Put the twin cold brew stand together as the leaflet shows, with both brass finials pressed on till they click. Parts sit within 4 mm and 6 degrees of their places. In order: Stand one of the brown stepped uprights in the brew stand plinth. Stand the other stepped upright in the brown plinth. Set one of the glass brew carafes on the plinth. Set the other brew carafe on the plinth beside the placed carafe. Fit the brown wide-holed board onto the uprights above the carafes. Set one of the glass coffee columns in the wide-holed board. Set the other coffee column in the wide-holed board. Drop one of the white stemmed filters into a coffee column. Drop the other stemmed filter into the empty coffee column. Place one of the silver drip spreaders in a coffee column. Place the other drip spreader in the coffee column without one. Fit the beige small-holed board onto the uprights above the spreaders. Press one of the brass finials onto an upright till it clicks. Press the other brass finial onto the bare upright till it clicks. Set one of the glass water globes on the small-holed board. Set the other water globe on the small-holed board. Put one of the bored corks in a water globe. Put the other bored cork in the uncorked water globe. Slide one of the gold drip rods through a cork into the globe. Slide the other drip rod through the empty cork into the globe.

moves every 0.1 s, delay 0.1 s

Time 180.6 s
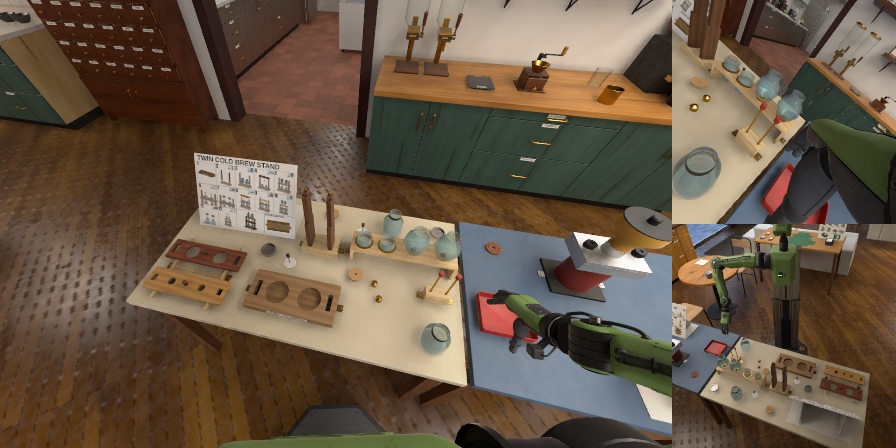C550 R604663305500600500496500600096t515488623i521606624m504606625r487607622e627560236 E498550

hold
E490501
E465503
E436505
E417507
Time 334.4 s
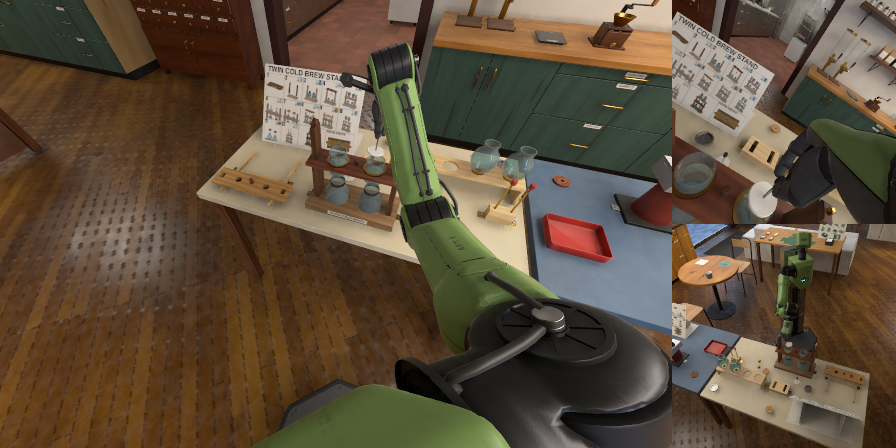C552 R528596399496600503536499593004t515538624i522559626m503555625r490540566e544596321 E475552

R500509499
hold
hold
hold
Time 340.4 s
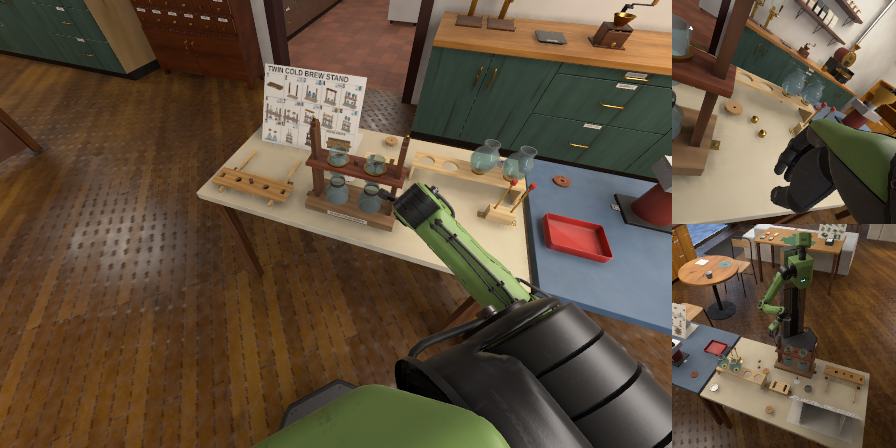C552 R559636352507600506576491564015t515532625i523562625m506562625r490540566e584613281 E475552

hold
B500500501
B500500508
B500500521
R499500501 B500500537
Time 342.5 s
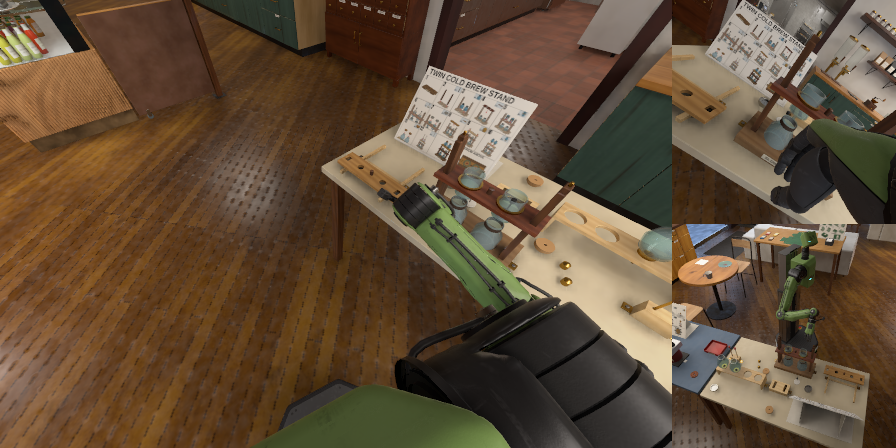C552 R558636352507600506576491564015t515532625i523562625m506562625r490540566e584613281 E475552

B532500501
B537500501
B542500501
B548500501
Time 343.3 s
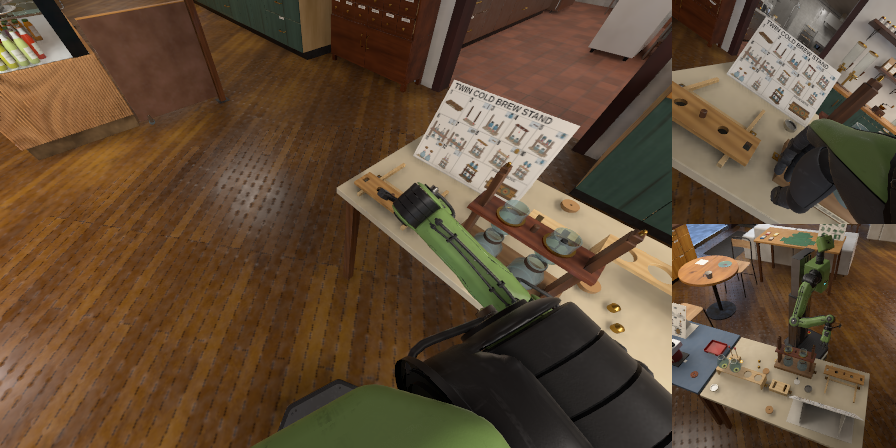C552 R558636352507600506576491564015t515532625i523562625m506562625r490540566e584613281 E475552

B568500501
B570500501
B572500501
B575500501
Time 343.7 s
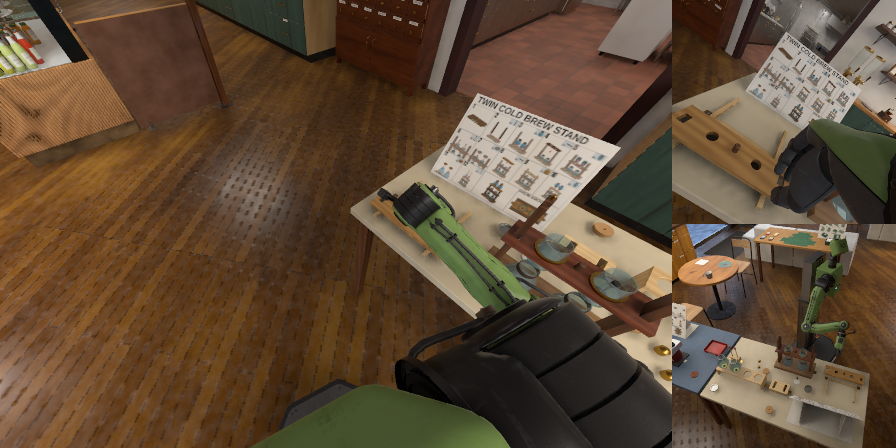C552 R558636352507600506576491564015t515532625i523562625m506562625r490540566e584613281 E475552

B576500501
B576500501
B576500502
B575500502
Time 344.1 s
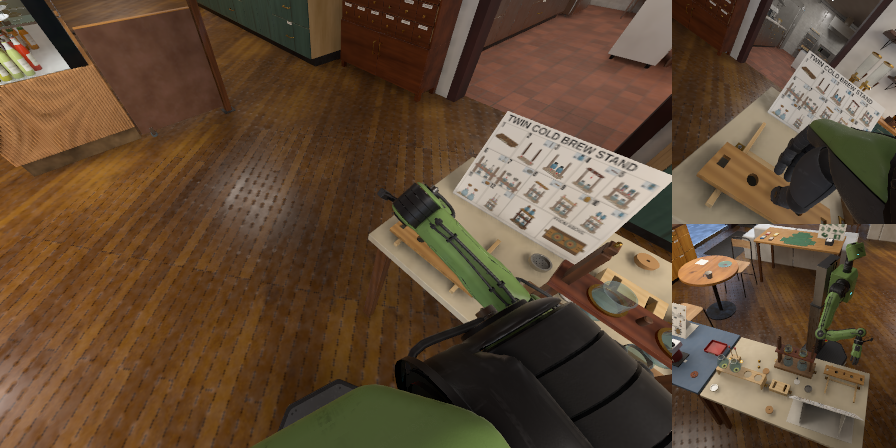C552 R559636352507600505576491564015t515532625i523562625m506562625r490540566e584613281 E475552

B574500501
B573500501
B571500501
B569500501
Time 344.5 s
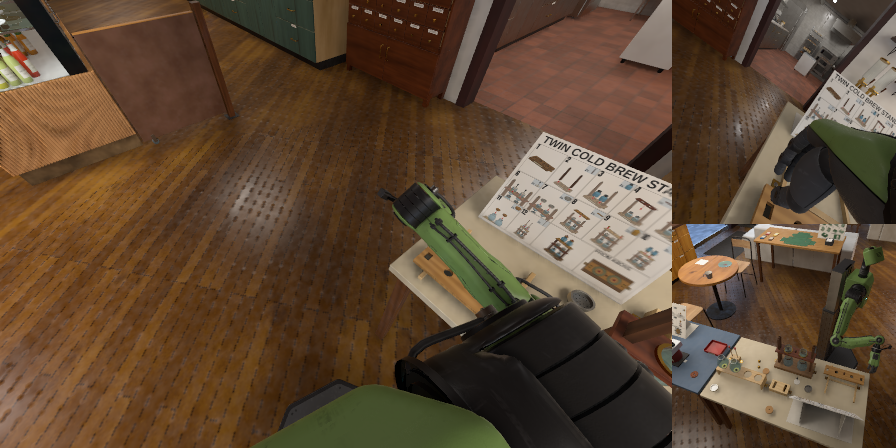C552 R559636352507600505576491564015t515532625i523562625m506562625r490540566e584613281 E475552

B565500501
B561500501
B558500501
B554500501
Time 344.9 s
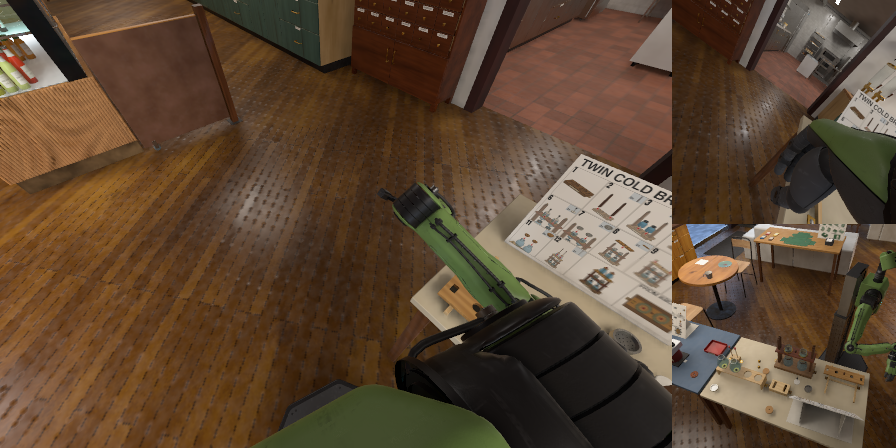C552 R559636352507600505576491564015t515532625i523562625m506562625r490540566e584613281 E475552

R500500500 B549500501
B543500501
B538500500
B532500500
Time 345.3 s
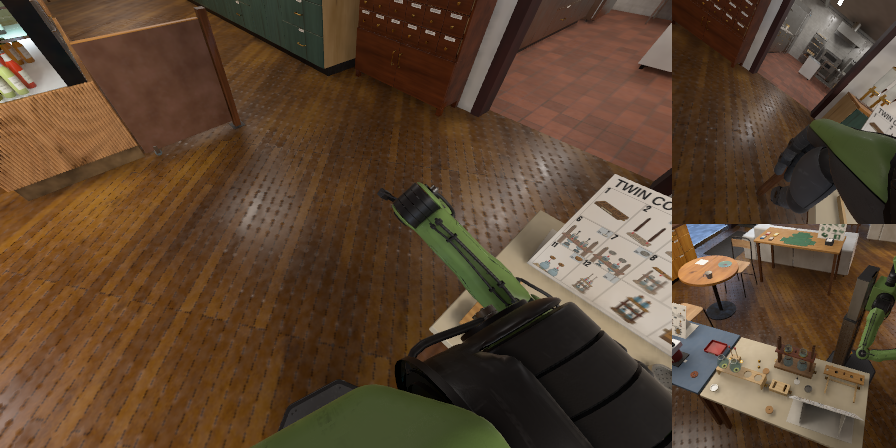C552 R559636352507600505576491564015t515532625i523562625m506562625r490540566e584613281 E475552

B527500500
B521500500
B514500500
B508500500
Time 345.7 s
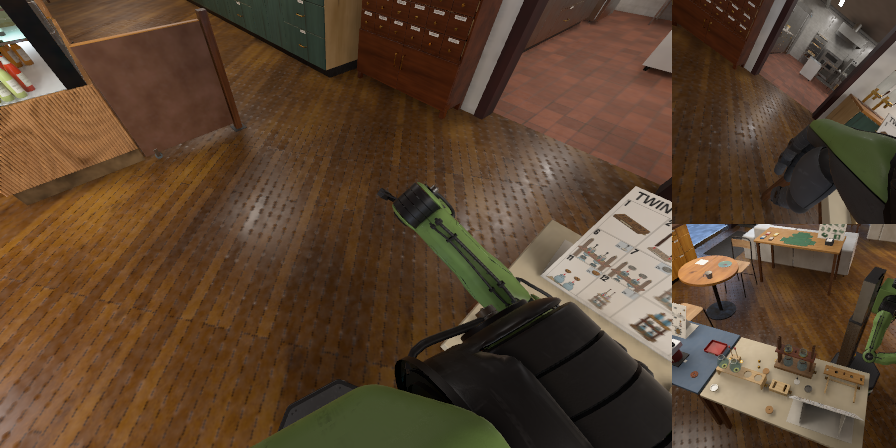C552 R559636352507600505576491564015t515532625i523562625m506562625r490540566e584613280 E475552

B502500498
B500500491
B499500480
R501500499500501500500 B500500468
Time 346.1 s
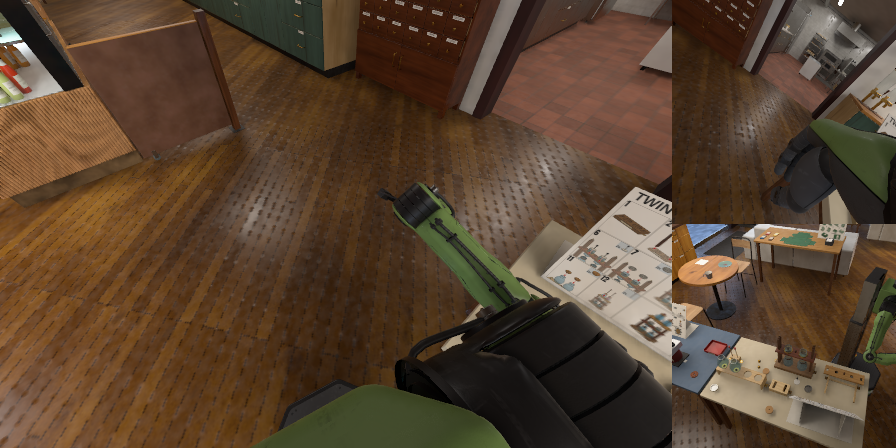C552 R559636352507600505576491564015t515532625i523562625m506562625r490540566e584613281 E475552

B500500458
B500500449
B500500441
B500500434
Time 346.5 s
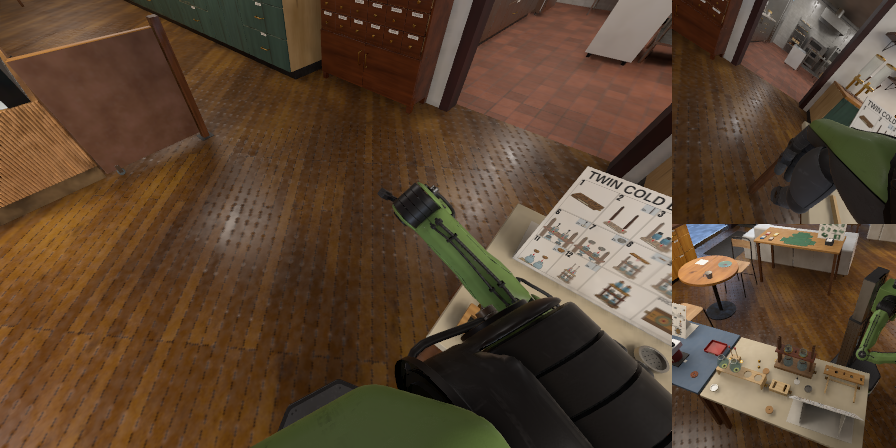C552 R559636352507600505577491564015t515532625i523562625m506562625r490540566e584613281 E475552

R501500500 B500500428
B500500423
B500500419
B500500418
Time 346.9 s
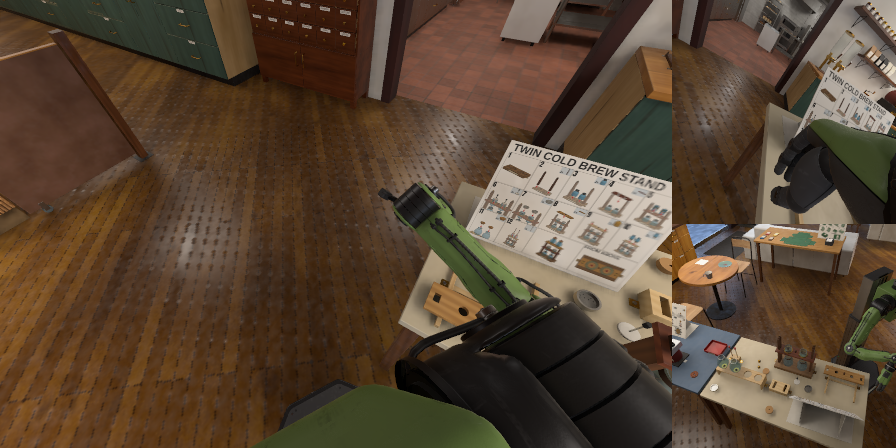C552 R559636352507600505577491564015t515532625i523562625m506562625r490540566e584613281 E475552

B500500417
B500500419
B500500422
B500500426
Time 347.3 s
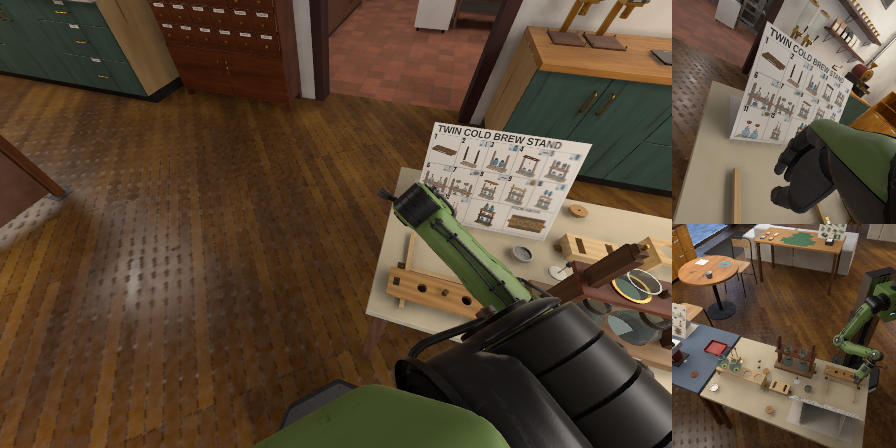C552 R559636352507600505577491564015t515532625i523562625m506562625r490540566e584613281 E475552

B500500432
B500500439
B500500448
B500500456
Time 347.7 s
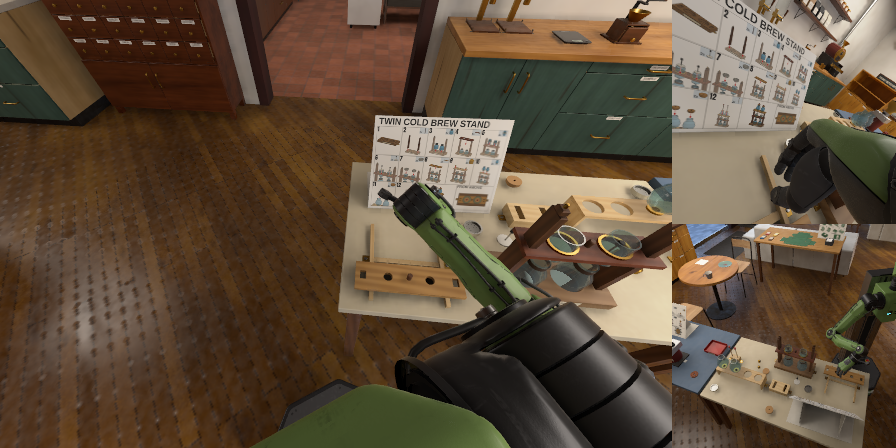C552 R559636352507600505577491564015t515532625i523562625m506562625r490540566e584613281 E475552

R499499500 B500500466
B500500477
B500500488
R499500501
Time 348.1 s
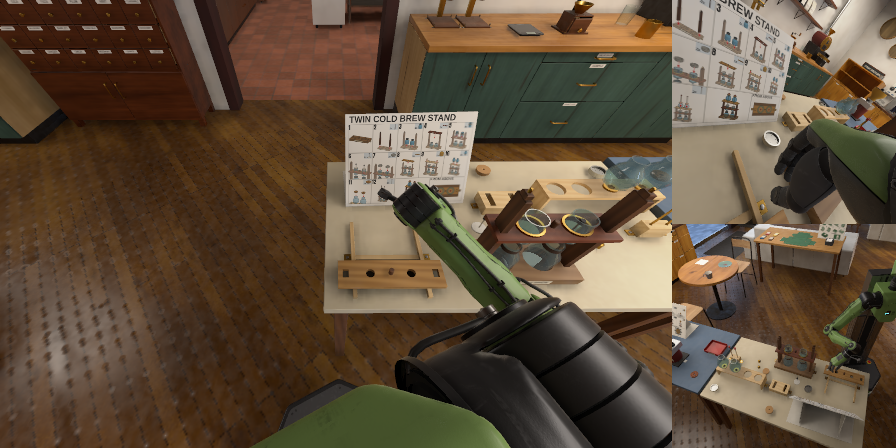C552 R559636352507600505577491564015t515532625i523562625m506562625r490540566e584613281 E475552

hold
hold
hold
R508502510500504500500t500495500i501505500m500505500
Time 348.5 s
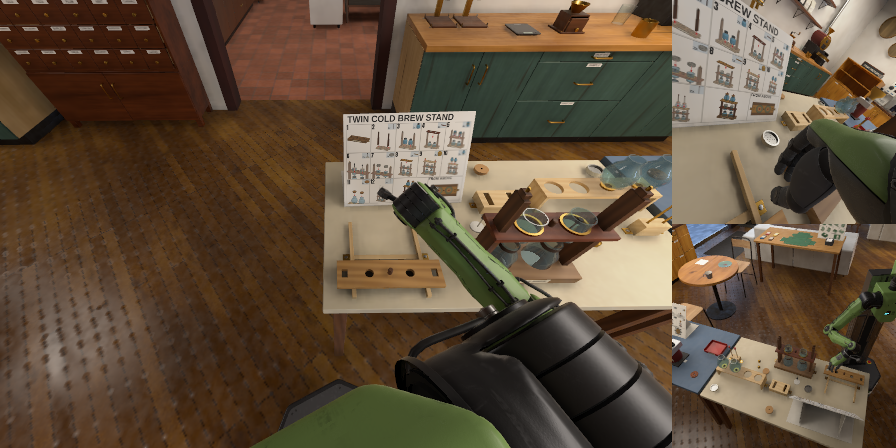C552 R559636352507600505577492564015t515532625i523562625m506562625r490540566e584614281 E475552

R517504522500509499500t500493500i501507500m500507500
R528505534501514499500
R537506540501518500500
R546505541501522500500
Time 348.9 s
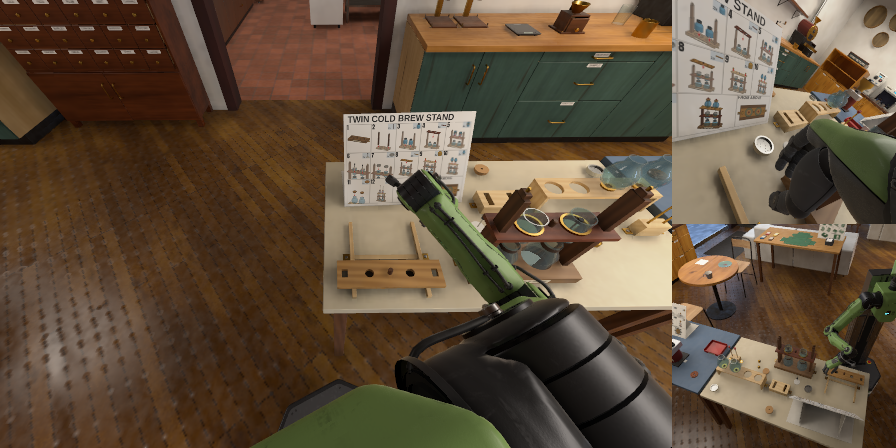C552 R569638364508600504587491548028t515526625i524568625m506568625r490540566e582611289 E475552

R552504539502524500500
R557504533502525501500
R560505527501525501500
R559506518501525502500
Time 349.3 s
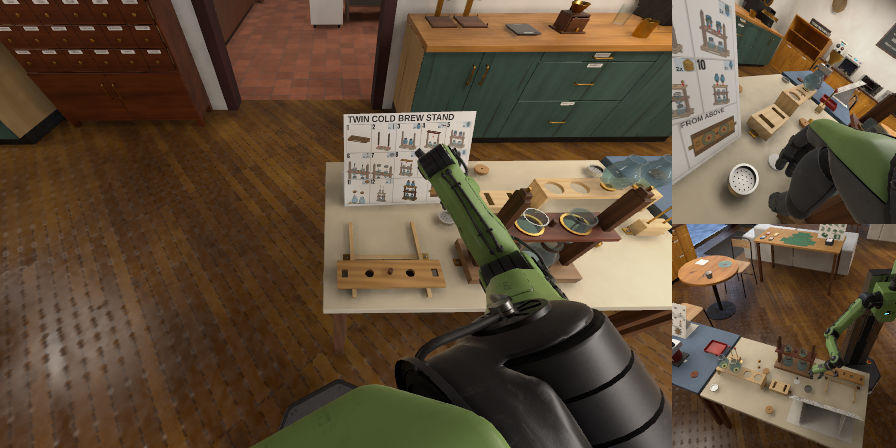C552 R592640379507600502599493515028t515525625i524569625m506569625r490540566e579603302 E475552

R556507510501525503500
R551510501500524504500
R544512495500521504500
R530515492500514503500
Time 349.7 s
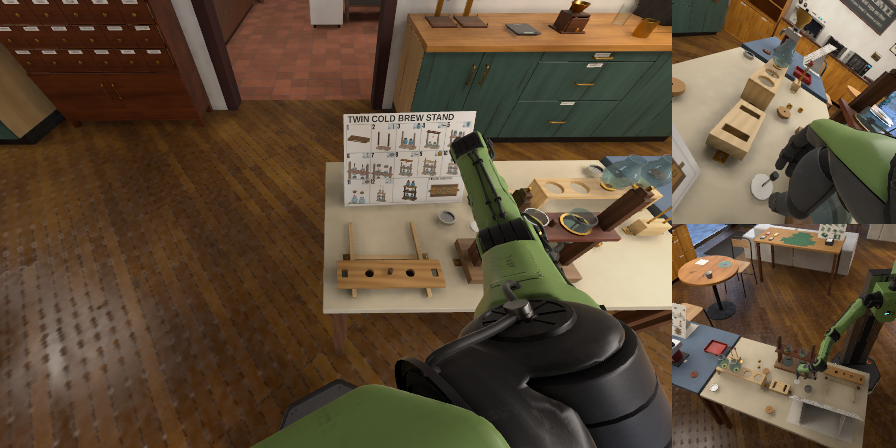C552 R613645381501600500598499481028t515525625i524569625m506569625r490540566e577593312 E475552

R518515493500508501500
R508509495
hold
hold
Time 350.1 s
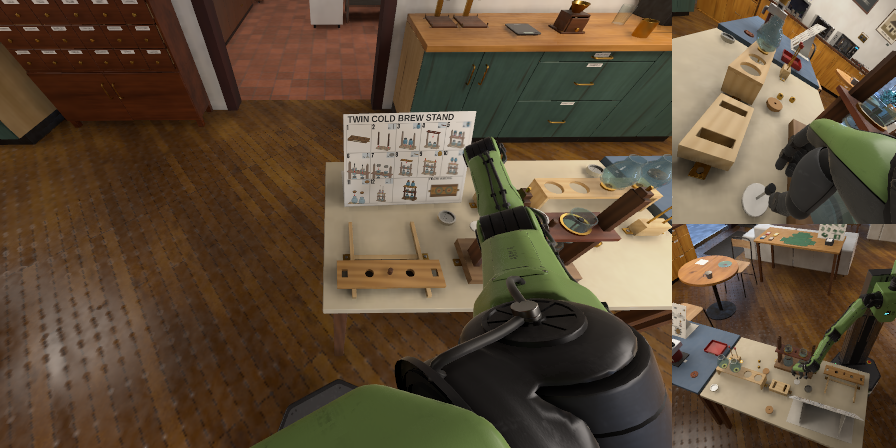C552 R617649379500600500597500474028t515525625i524569625m506569625r490540566e576592313 E475552

R500500500500500500500
hold
hold
R500505500500495498500
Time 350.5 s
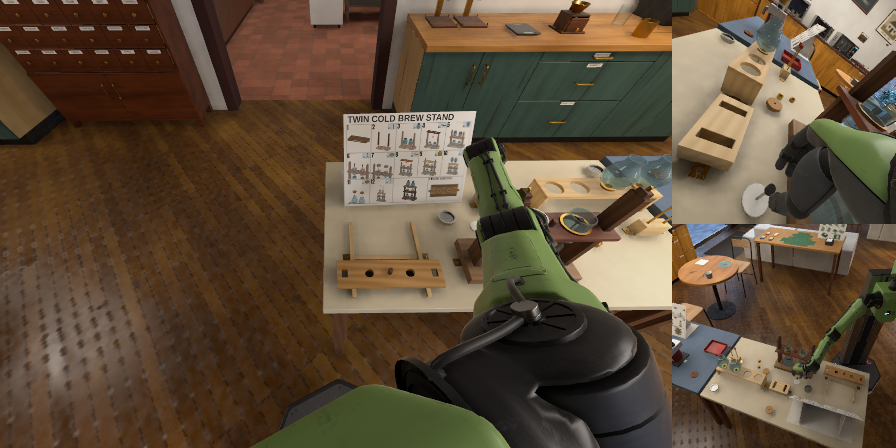C552 R617649379500600500597500474028t515525625i524569625m506569625r490540566e576592313 E475552

R500510501500490497500
R500512500500488497500
R499511500500489497500
R499510500500491498500
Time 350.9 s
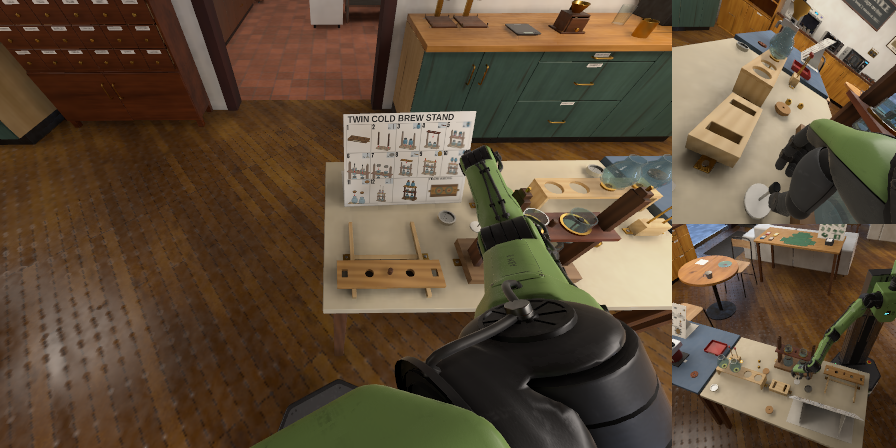C552 R618653379505600500599495489028t515525625i524569625m506569625r490540566e578596309 E475552

R499509500500493499500
R499505500500496499500
R499502500
hold
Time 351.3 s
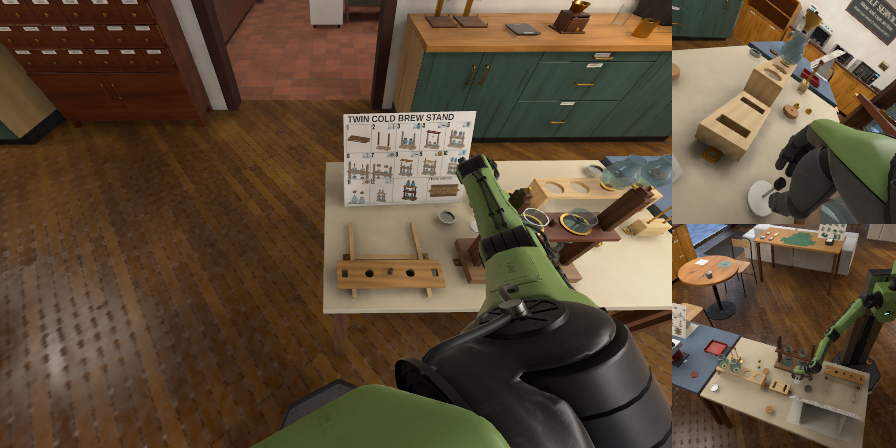C552 R617656379506600500600494496028t515525625i524569625m506569625r490540566e579598307 E475552

hold
Rt500507501i498497501m498496501
hold
Rt501508500i498497500
Rt501507499i499497500m499496500
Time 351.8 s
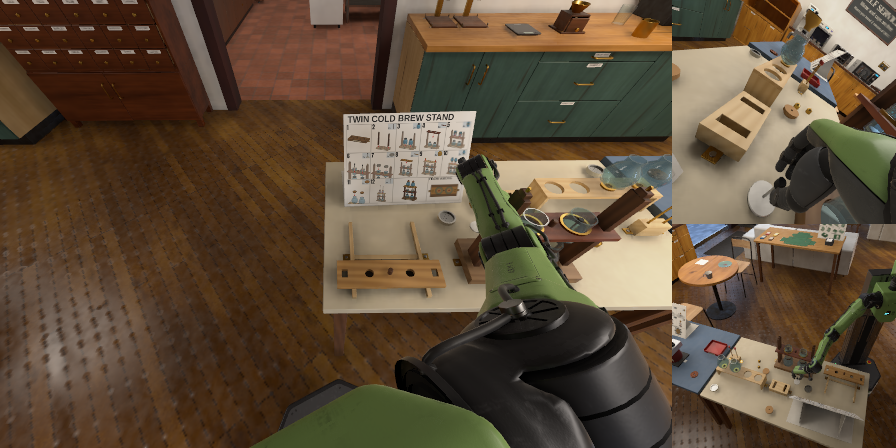C552 R617656379506600500600494495017t515533625i522566626m504565626r490540566e579598307 E475552

Ri499497500
Ri500497500m500496500
Ri500497500m500496500
Ri500497500m500496500
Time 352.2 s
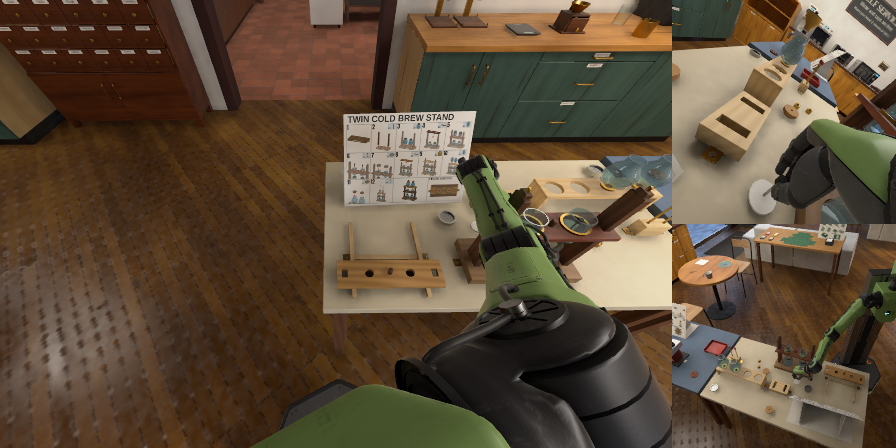C552 R617656379506600500600494495010t516536625i522562626m504560626r490540566e579598307 E475552

Ri499497500m500495499
Ri499496500m500495499
Ri500496499
Ri500494498m500497499
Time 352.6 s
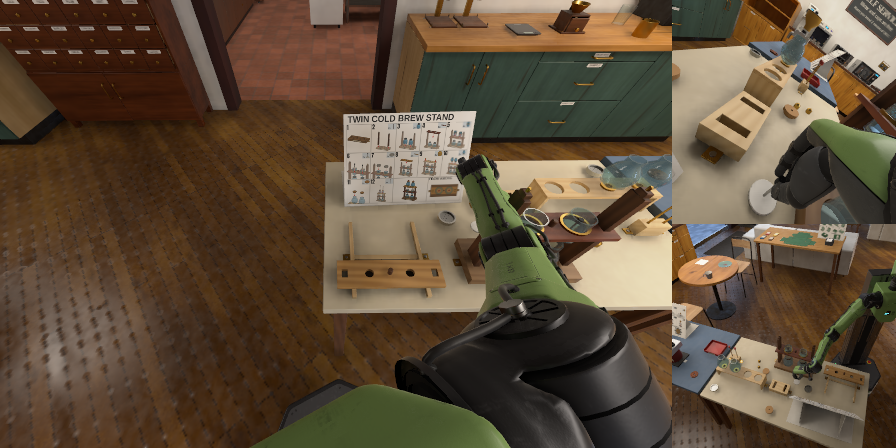C552 R617656379506600500600494495007t516535625i521559626m504555626r490540566e579598307 E475552

Rt499502499i500493498m501497499
Rt499504498m501496498
R500499500t499506498m501497499
R500493500500502500500t500509498
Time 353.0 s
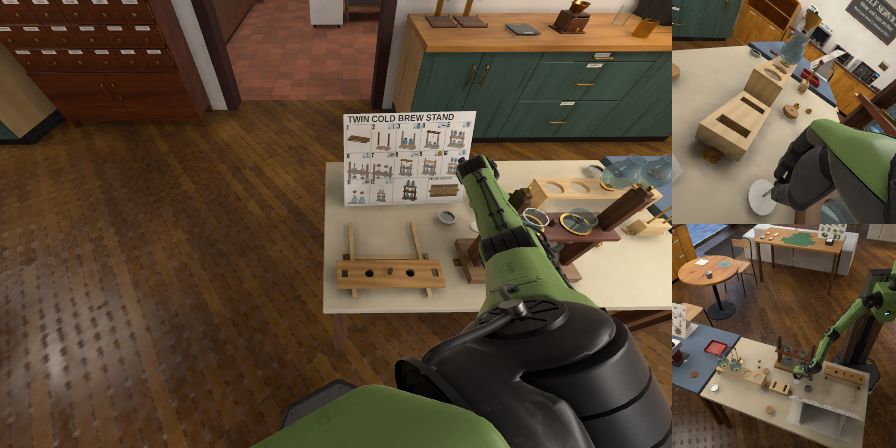C552 R617656379506600500600494495006t515534625i521556625m505554625r490540566e579598307 E475552

R500487500500504500500t500511498i499497499
R500484500500505500500
R500485500500505500500
R500490500
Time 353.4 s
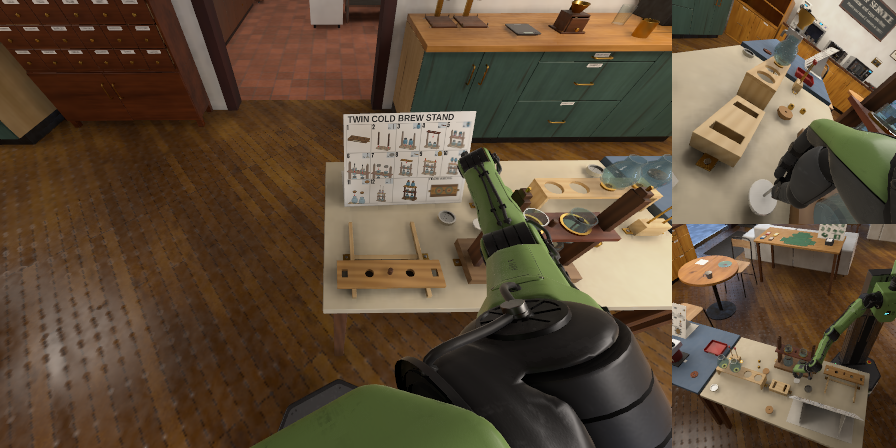C552 R617650379506600500599494489005t515536625i521557626m505555626r490540566e579596308 E475552

hold
hold
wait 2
R494490504500499501500
R488480510500496502500
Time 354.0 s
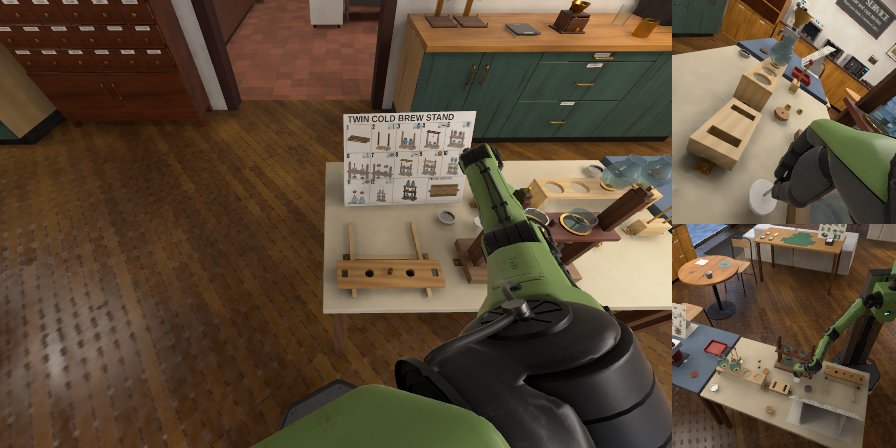C552 R617649379506600499599494488005t515536625i521557626m505555626r490540566e579595309 E475552

R478469518499491503500
R469464522499485504500
R463460524499482503500
R462458524499480503500
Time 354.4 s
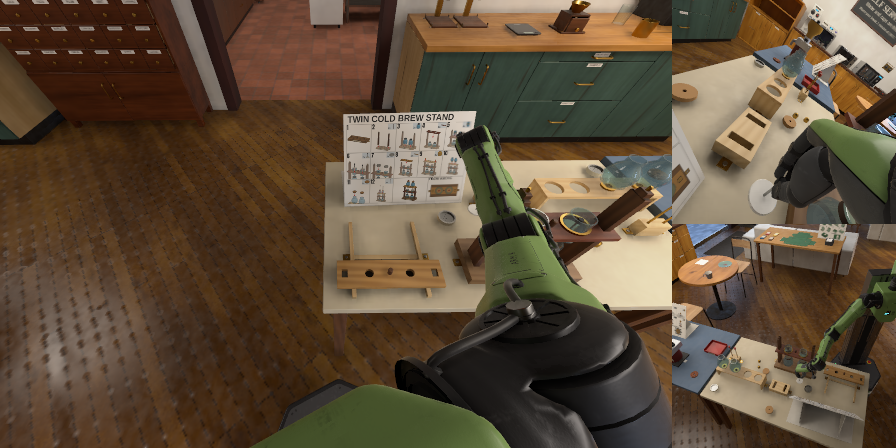C552 R607636387502600499600498504005t515536625i521557626m505555626r490540566e577593312 E475552

R462455523499478503500
R462454520500477502500
R462453517500477500500
R463451514501477499500
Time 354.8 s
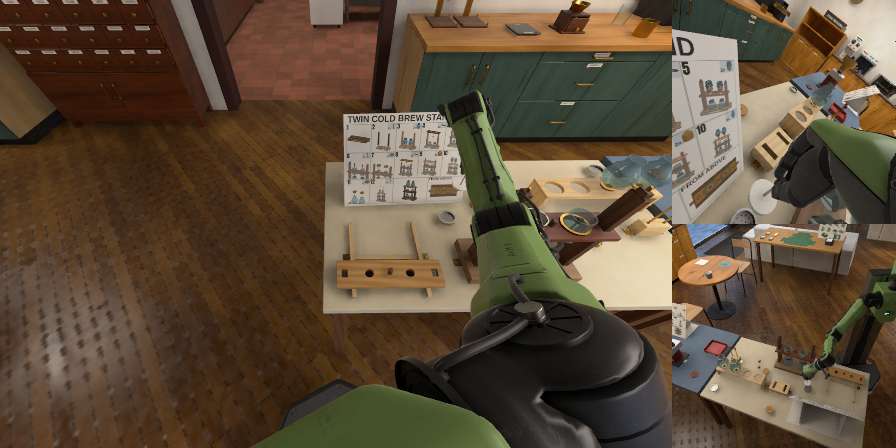C552 R591617396500600498594501535005t515536625i521557626m505555626r490540566e572590317 E475552

R466452511501478498500
R469455508501479498500
R476465505501484498500
R484475503501489498500
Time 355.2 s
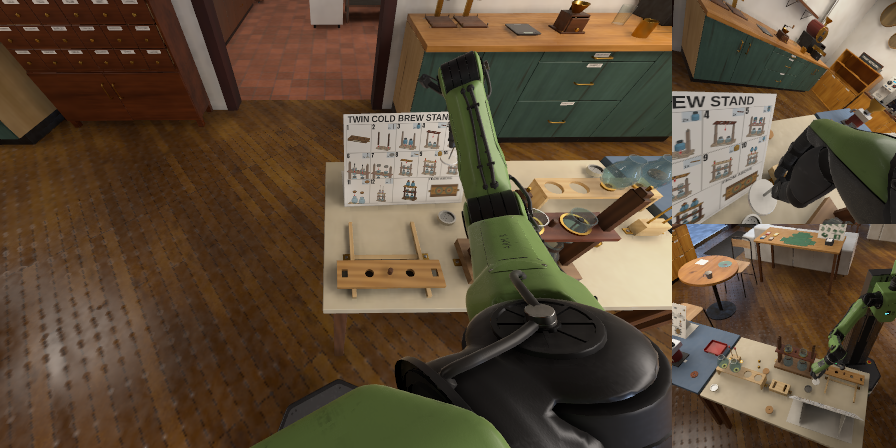C552 R577596400504600500577497564005t515536625i521557626m505555626r490540566e569586321 E475552

R492487501501494499500
hold
hold
hold
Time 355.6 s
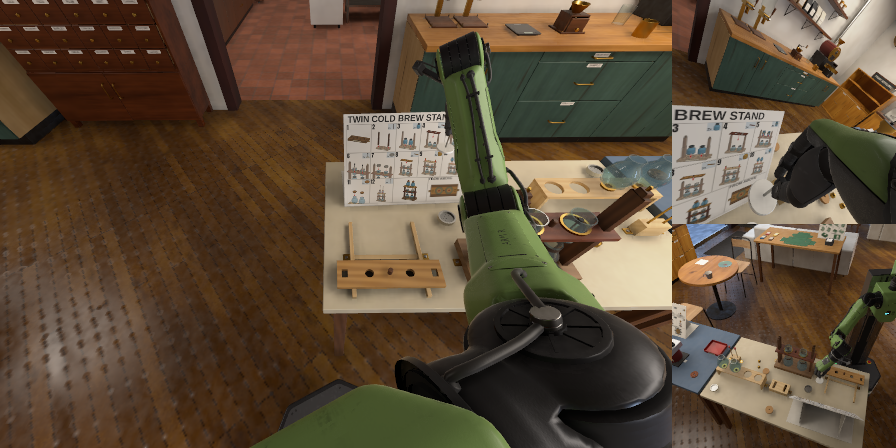C552 R575593400505600501573496568005t515536625i521557626m505555626r490540566e568586321 E475552

hold
R499500500 B499500498
B494500490
B483500475
R502499498 B470501458
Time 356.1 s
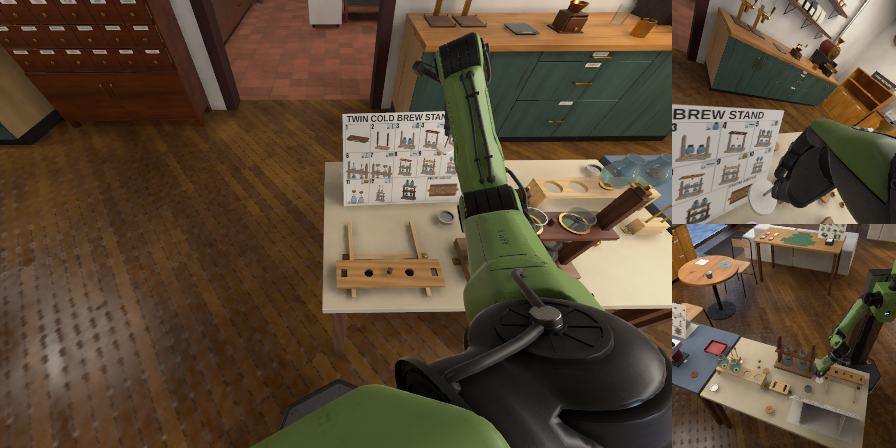C552 R575593400505600501573496568005t515536625i521557626m505555626r490540566e570586318 E475552

R504497496 B460502444
B454503435
R501498498 B452503432
B453503434
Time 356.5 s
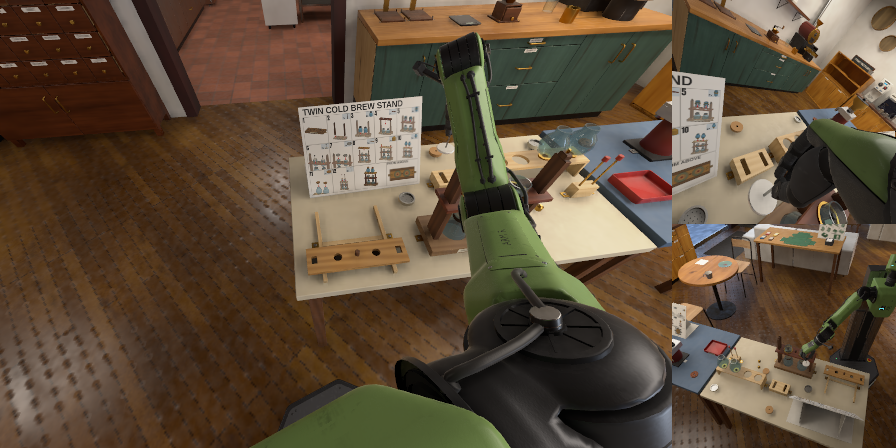C552 R575593400505600501573496568005t515536625i521557626m505555626r490540566e567586321 E475552

B458502441
B466502453
R498500501 B476501468
R497501502 B489500486
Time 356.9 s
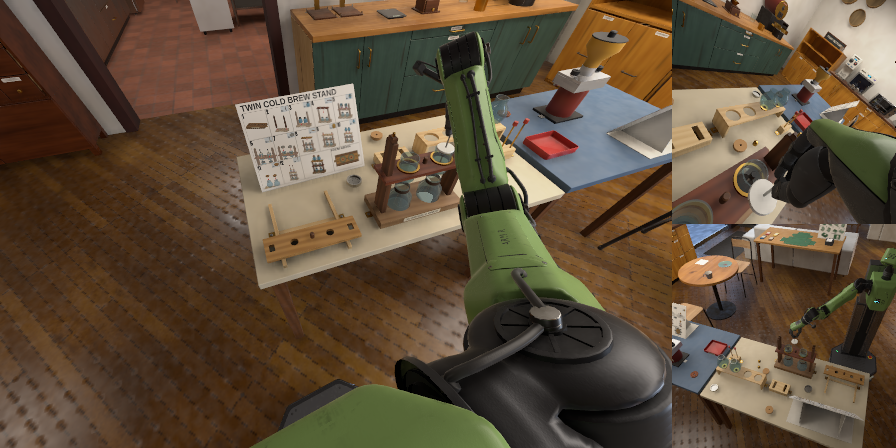C552 R575593400504600502573496568005t515536625i521557626m505555626r490540566e568586321 E475552

R495502503
hold
hold
hold
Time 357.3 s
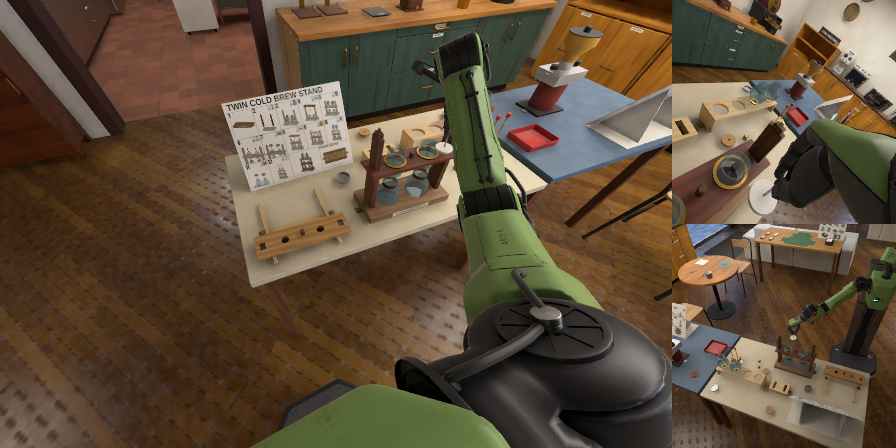C552 R574593400504600501573496568005t515536625i521557626m505555626r490540566e568586321 E475552

hold
hold
hold
R490501503500496500500
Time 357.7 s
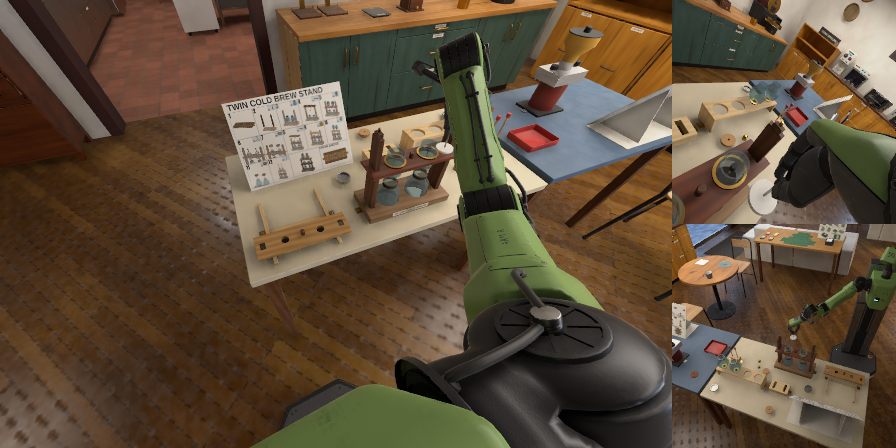C552 R574593400504600501573496568005t515536625i521557626m505555626r490540566e568586321 E475552

R480501505500492500500
R468502508499487500500
R459503511499484500500
R454504512500482500500
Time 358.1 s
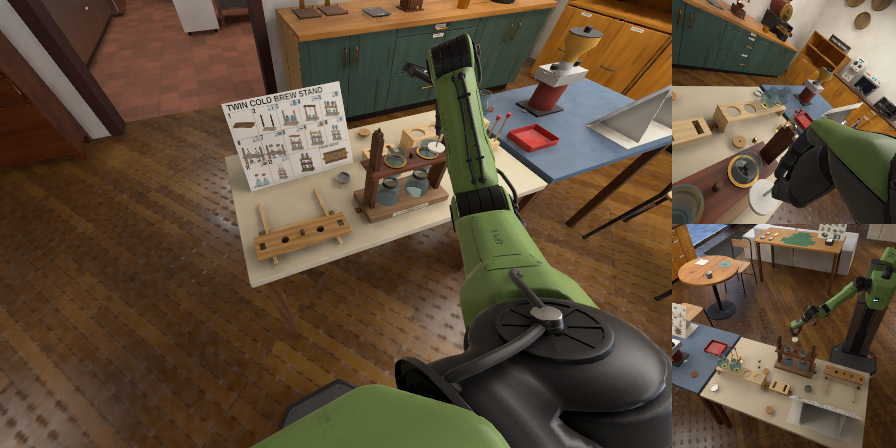C552 R565594403504600501563497578005t515536625i521557626m505555626r490540566e561588323 E475552

R455505511501483500500
R462505508501486500500
R471506505500489500500
R482509503500493500500
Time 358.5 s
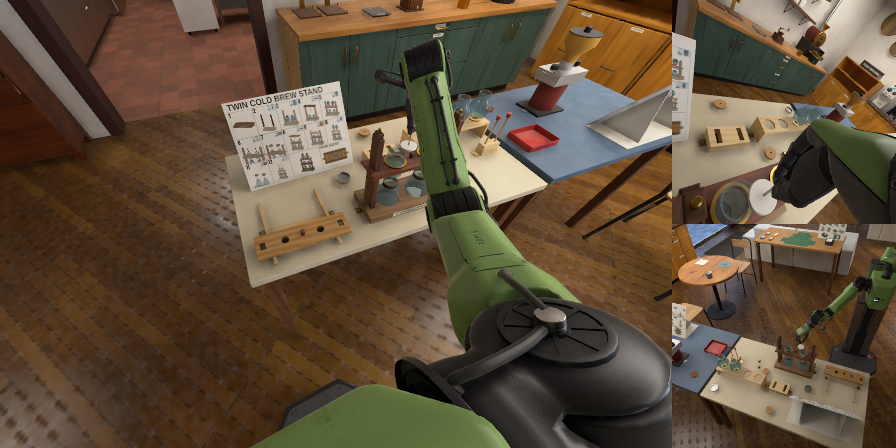C552 R548596406504600503544496590005t515536625i521557626m505555626r490540566e552590324 E475552

R489511502
R495507501501499501500
hold
R499500500
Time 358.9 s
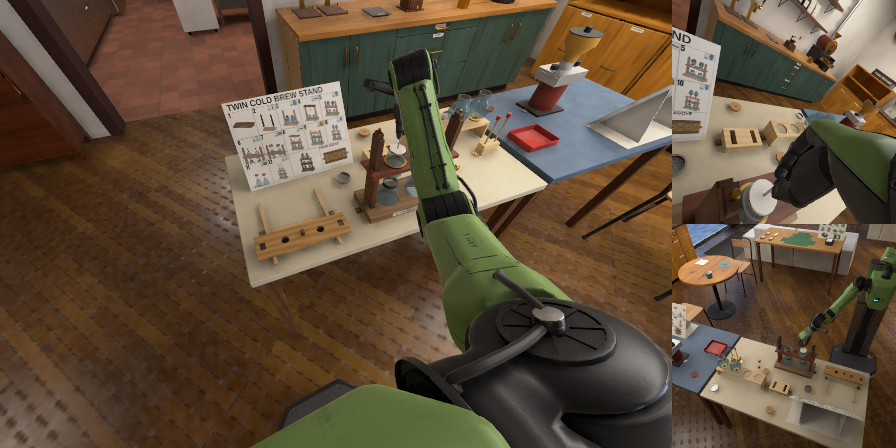C552 R544600407503600503540496592005t515536625i521557626m505555626r490540566e551592323 E475552

hold
hold
hold
R501503499500500500500
R501506499
